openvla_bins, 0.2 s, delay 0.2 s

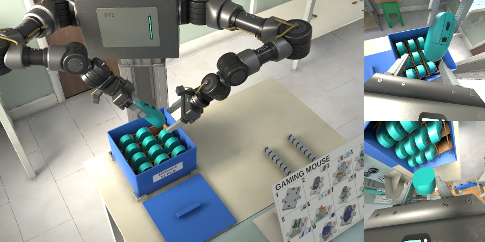R -136 -43 1391, 65 52 56, -19 -60 78, 54. L -38 -5 1393, -70 49 53, 0 -73 68, 79. Base. Camera 2078, -2 -68 -73

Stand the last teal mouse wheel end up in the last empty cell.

133 124 132 105 93 113 103 133 150 116 138 135 106 182 128 128 128
